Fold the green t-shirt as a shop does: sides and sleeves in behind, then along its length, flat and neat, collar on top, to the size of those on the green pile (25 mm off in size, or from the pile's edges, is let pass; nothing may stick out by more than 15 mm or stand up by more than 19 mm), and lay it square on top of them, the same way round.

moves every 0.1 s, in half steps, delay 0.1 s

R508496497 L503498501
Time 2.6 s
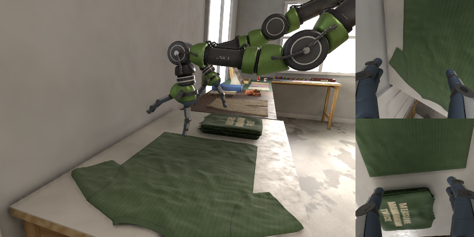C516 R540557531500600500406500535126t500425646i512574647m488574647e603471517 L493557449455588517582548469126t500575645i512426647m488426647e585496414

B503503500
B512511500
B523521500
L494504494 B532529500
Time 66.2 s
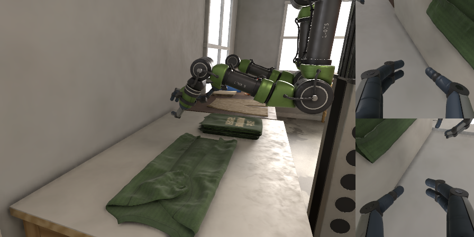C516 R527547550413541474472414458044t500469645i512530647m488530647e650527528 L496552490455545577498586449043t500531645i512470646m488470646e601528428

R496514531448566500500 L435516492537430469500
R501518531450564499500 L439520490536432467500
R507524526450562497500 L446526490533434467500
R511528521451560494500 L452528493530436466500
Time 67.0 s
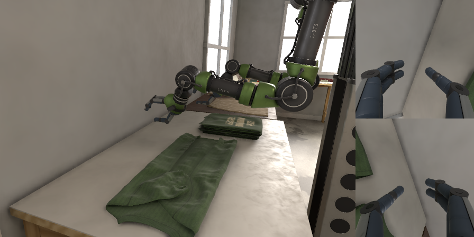C516 R527556560412543521468415541044t500469645i512530647m488530647e651527528 L475561488422546542554583510043t500531645i512470646m488470646e590527432

R526546478455548486500 L506542539523452461500
R529548472456546483500 L517544544522454460500
R531548463458544482500 L527544552519456459500
R533548459459544481500 L535544558518460458500
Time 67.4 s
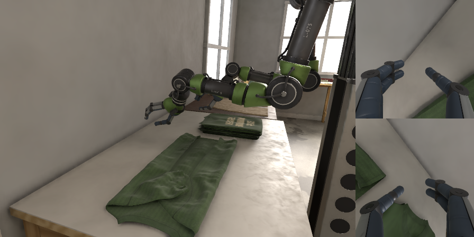C516 R531564557425558532478433571044t500469645i512530647m488530647e652527528 L475569494424559525564566540043t500531645i512470646m488470646e584527436

R536546453461542480500 L543542563516462459500
R538546449460540478500 L551540564515464457500
R541544445460536476500 L558538567512464459500
R542542440462534475500 L563536568509466459500
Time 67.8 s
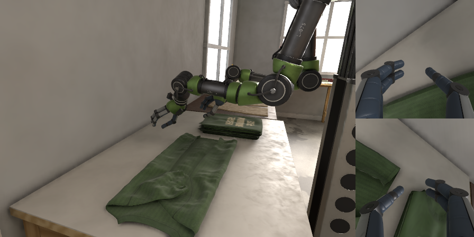C516 R538573549442574533493455589044t500469645i512530646m488530647e654527529 L482578505436576515566543562043t500531645i512470646m488470646e580525441

R543540438466534474500 L571534569508468457500
R546538439468532473500 L573532565506470458500
R548536438468532473500 L575528564504470459500
R549532440470530472500 L572524560503472460500
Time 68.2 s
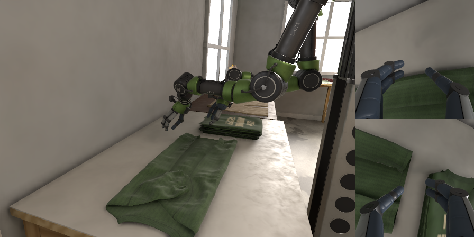C516 R546581539461589526507475597044t500469645i512530647m488530647e654527530 L494584517455589508560524577043t500531645i512470646m488470646e576524446

R549530440472528471500 L572520556501472461500
R550526444473526472500 L570518552501474461500
R546522446475524473500 L564516547500474464500
R545520452476522475500 L555510541500476467500
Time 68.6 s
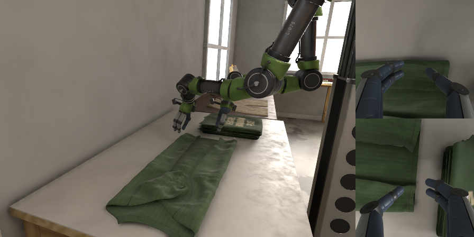C516 R555587528481597515521490597044t500469645i512530647m488530647e655526531 L507589528477597502549510586043t500531645i512470646m488470646e574521453

R538516459481518479500 L544508531499480472500
R531512468484516482500 L532504524499484477500
R521508477488510489500 L521502517501488483500
R515506486492506491500 L512500511501492490500
